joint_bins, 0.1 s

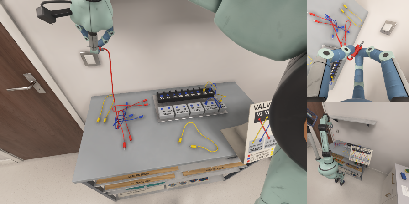R joints -40 8 66 -8 72 37, 455 328 1349, 40 26 -88, 91 -2 41, 6, tips 0 -15 146, 6 7 143, -6 7 143. Torso joints 274. Base. Camera 51 201 1523, 67 -7 -74, -10 -99 0

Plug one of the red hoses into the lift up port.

128 121 144 127 117 130 0 128 128 128 128 128 128 128 128 128 128 128 128 128
